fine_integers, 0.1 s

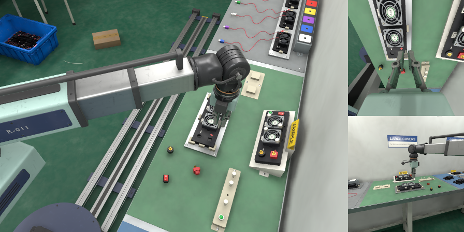R 460 -546 95, 1 0 -100, 0 -100 0, 10. Base. Camera -75 -612 796, 56 23 -79, 37 -93 0
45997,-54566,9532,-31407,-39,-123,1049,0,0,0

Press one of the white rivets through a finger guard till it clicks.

52915,-51139,9833,-31360,-42,-292,40,26,-1,1
